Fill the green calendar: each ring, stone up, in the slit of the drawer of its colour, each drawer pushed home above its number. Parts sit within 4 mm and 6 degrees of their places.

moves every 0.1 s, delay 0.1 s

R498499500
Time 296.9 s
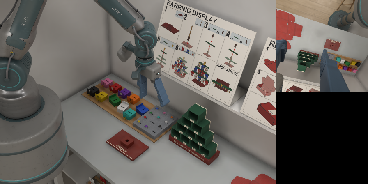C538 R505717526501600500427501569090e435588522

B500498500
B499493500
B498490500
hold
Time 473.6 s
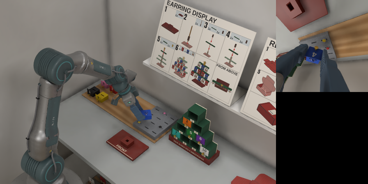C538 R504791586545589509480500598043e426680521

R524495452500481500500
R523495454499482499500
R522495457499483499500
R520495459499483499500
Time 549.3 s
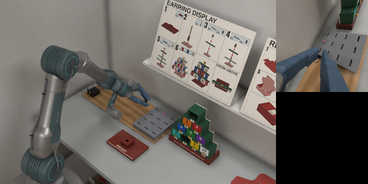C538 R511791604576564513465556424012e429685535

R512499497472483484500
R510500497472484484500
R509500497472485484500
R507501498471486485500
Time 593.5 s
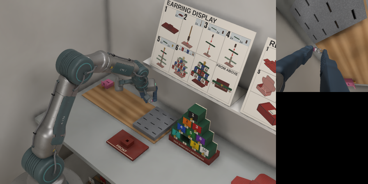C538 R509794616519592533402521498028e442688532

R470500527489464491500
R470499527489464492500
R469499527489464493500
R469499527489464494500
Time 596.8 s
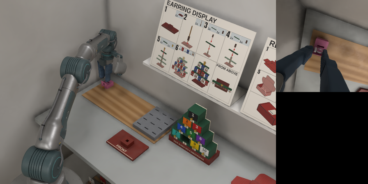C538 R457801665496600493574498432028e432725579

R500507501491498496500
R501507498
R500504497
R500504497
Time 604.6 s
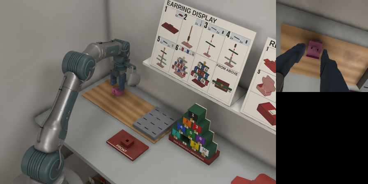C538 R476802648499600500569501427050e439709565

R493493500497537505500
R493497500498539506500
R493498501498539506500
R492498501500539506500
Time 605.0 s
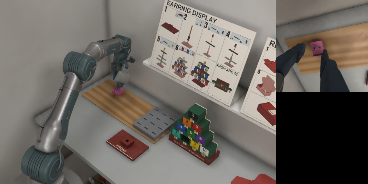C538 R474798648492600498524500403050e440711565

R492499501501538506500
R493499501502538506500
R494500501502538506500
R494499501503539506500
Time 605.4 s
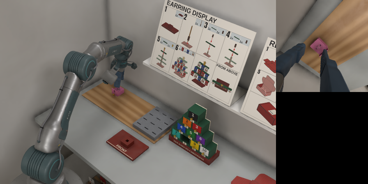C538 R471799649485599506470501405050e440709563

R494499502503539505500
R495498502504538504500
R495499502505538504500
R495499501505538503500
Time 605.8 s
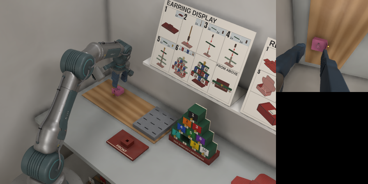C538 R468799651485597519425501434050e439703558

R495499502505539503500
R496499502506539501500
R496499501506538500500
R496499500506538500500
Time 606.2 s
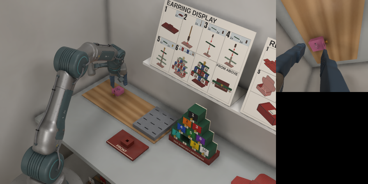C538 R466799652495595532401500484050e434697553

R497499501506538499500
R497500500506537498500
R497499500505534498500
R498499499504528498500
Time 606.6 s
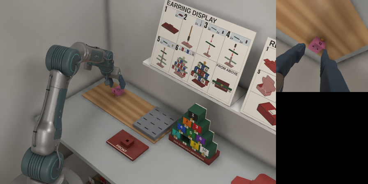C538 R465799653515592537407501536050e427693550

R499498499503523498500
R499499499502516498500
R499499499502511499500
hold
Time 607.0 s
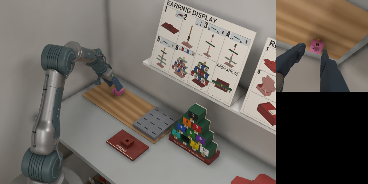C538 R464799653529589534424501565050e423693552

R500498498500502500500
hold
hold
hold
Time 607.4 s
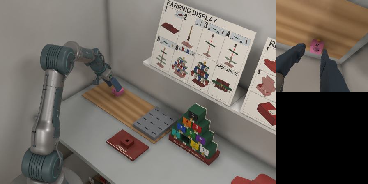C538 R464799653531589533427501568050e422693552

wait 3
R500504500501500500500
R500509501
R500515500
R500516499
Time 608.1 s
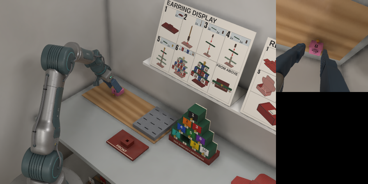C538 R464802653531589533427500568050e423694553

R500515498
R500512498
R500508498
R501505498
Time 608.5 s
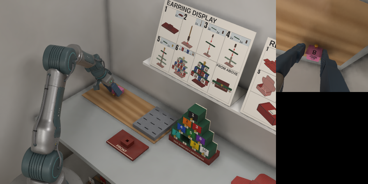C538 R464809653531589533427500568050e423696556

R501502499
hold
hold
hold
R500499498500499500491
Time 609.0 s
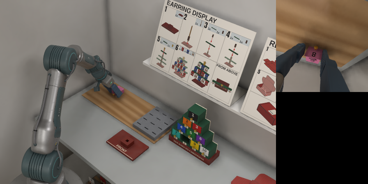C538 R464810653531589533427500568050e424697557

hold
hold
R500498499
hold
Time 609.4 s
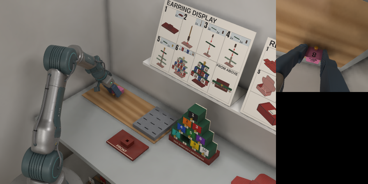C538 R464810653531589534426500568043e424697557

hold
R500491499500501500496
R500479499
R502465495
R506457488
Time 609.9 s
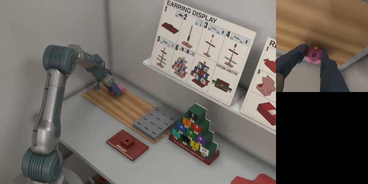C538 R465807653531589533427500568043e423696555

R513463475
R521480462
R526494453
R528500450500500500500
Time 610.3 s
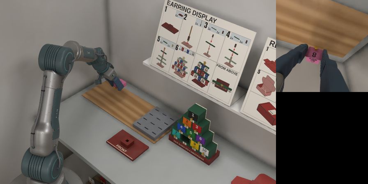C538 R469794644531589534427500568043e423689544

R528500449
R528501449
R528500450
R528500450
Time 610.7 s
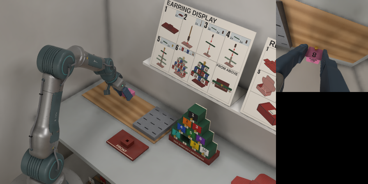C538 R481794624531589534426500568043e426683532

R528500450
R528501450500501500500
R527501450
R527500449
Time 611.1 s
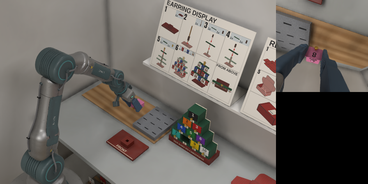C538 R494795602531589534427499568043e428679519

R528500449
R528501450
R528501451
R527501450
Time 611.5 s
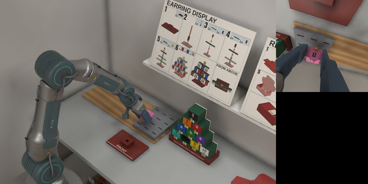C538 R506796582531589534427499568043e429678512

R527501450
R528501450
R528501450
R528501450
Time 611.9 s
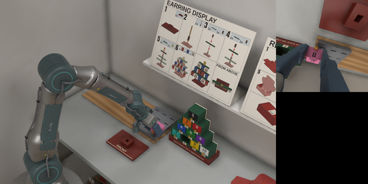C538 R516796564531589534427499568043e432678508

R527501454
R527502459
R526504471
R525506487
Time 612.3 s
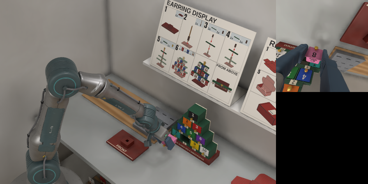C538 R529797544531589534427499568043e439680503

R521506501
R514504507
R507501506
hold
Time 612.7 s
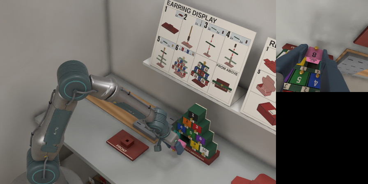C538 R537800543531589533427500568043e445682504

hold
hold
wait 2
R498498501
hold
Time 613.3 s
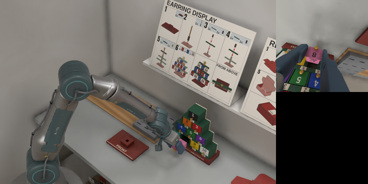C538 R538800544531589533427500568043e446683504

R498499501
hold
hold
R501499504
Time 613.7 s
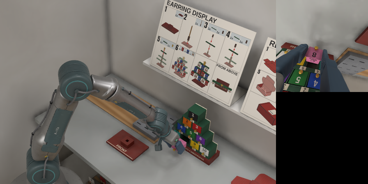C538 R537800544531589533427500568043e446683505

R505499507499499501500
R508500510
R509500511
R510500512
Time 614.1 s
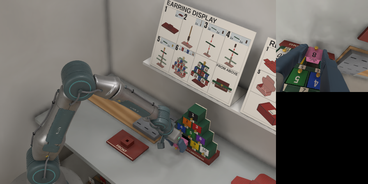C538 R540801547530590533426500568043e448684506

R510499513
R509500512
R507500509
R504500505
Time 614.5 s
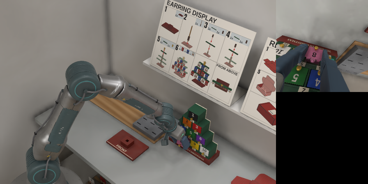C538 R544801552530590532427500568043e452686509

hold
hold
hold
R499500501500499500510
R499500501500499500507
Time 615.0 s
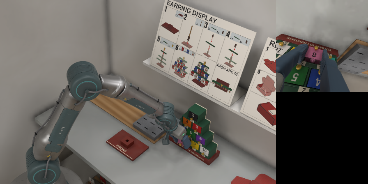C538 R545801552530590533426500568043e453686509

hold
hold
R497498498
R492498495501501499500
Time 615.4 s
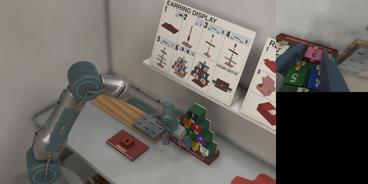C538 R545801553530590533426500567050e453686509

R487498490501502499500
R484499484
R486499478
R497501477
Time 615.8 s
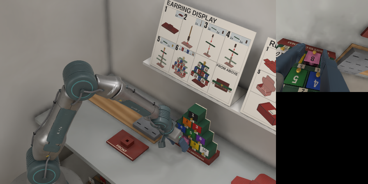C538 R540801548531589533427500569050e449684507

R509502481
R516503494500500500500
R515501505
R511499511
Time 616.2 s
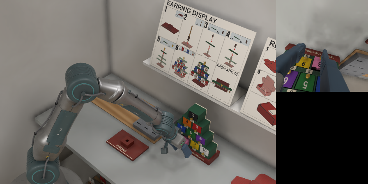C538 R544802542531589534427500568050e451685504

R509498510
R507498509
R506499507
hold
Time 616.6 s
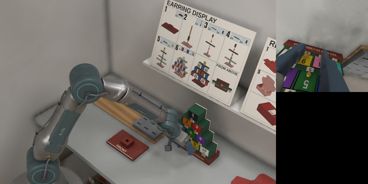C538 R548802546531589533427500569050e454687506

hold
R500498502
hold
R499497500
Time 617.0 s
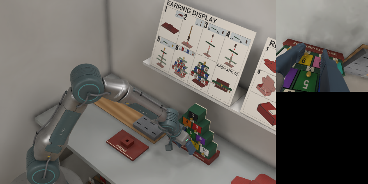C538 R548803547531589533427500568050e455687507

R492494493
R484489484
R474483475
R470478470
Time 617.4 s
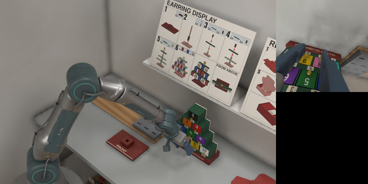C538 R545800542531589533427500568050e452685505

R471475472
R475475475
R480479480
R483483484
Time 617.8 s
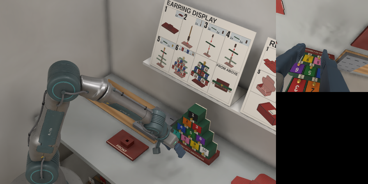C538 R534791531532589534427500569050e438679499

R488487489
R492491493
R496495496
R498498498500500500500
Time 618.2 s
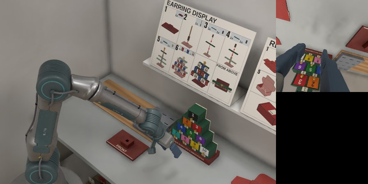C538 R530786527531589533427500569050e430677497

hold
hold
hold
hold
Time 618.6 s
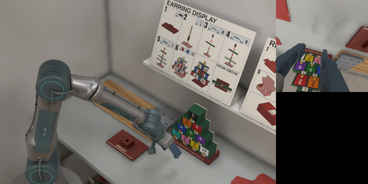C538 R530786527531589533427500569050e430677497

hold
hold
hold
hold
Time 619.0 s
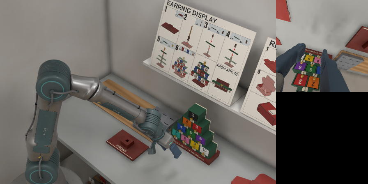C538 R530786527531589533427500569050e430677497

hold
hold
hold
hold
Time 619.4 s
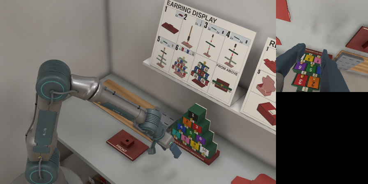C538 R530786527531589533427500569050e430677497

done
